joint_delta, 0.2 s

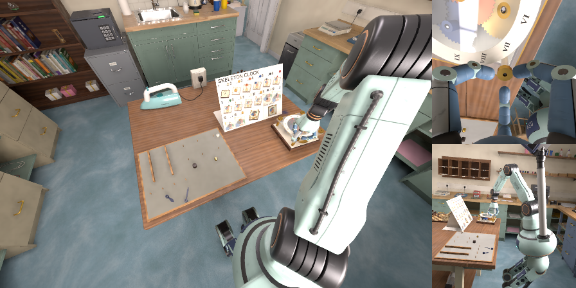R joints 52 27 105 11 43 137, 282 -383 92, -1 0 -100, -96 29 1, 31, tips 0 -24 132, 22 10 132, -20 12 132. Torso joints 222. Base. Head -24 55. Camera 41 180 679, 52 -23 -82, -41 -91 0

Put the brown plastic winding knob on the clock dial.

R472456539495501507502t500499501i500502500m498500501 B500500500 E501500
